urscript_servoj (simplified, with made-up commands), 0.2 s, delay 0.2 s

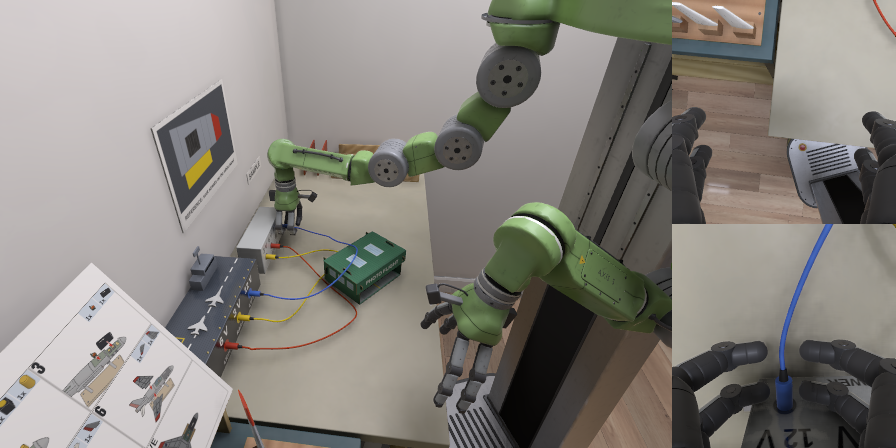R joints 35 24 28 41 37 -113 -66, 512 -505 31, 0 0 -100, 38 92 0, 23, tips 19 -19 131, 18 20 131, -18 20 131, -18 -20 130. L joints -10 -54 59 122 50 -135 132, 346 151 188, 34 -6 -94, -29 -96 -5, 126, tips 18 74 147, 18 -74 147, -18 -74 147, -18 74 147. Torso joints 748. Base. Camera 596 500 732, -18 -80 -57, -97 24 -3
right: servoj([0.6179, 0.4233, 0.4822, 0.7110, 0.6487, -1.9787, -1.1439])
right: rq_move(208)
right: set_thumb([0.019, -0.019, 0.131])
right: set_index([0.018, 0.020, 0.131])
right: set_middle([-0.018, 0.020, 0.131])
right: set_ring([-0.018, -0.020, 0.130])
left: servoj([-0.1696, -0.9384, 1.0242, 2.1238, 0.8773, -2.3540, 2.3125])
left: rq_move(0)
left: set_thumb([0.018, 0.074, 0.147])
left: set_index([0.018, -0.074, 0.147])
left: set_middle([-0.018, -0.074, 0.147])
left: set_ring([-0.018, 0.074, 0.147])
set_torso([0.748])
set_base([0.000, 0.000, 0.0000])

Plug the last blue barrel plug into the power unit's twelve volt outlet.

right: servoj([0.6179, 0.4139, 0.5013, 0.7162, 0.6602, -2.0002, -1.1326])
right: rq_move(159)
right: set_thumb([0.019, -0.034, 0.134])
right: set_index([0.018, 0.034, 0.134])
right: set_middle([-0.018, 0.034, 0.134])
right: set_ring([-0.018, -0.034, 0.133])
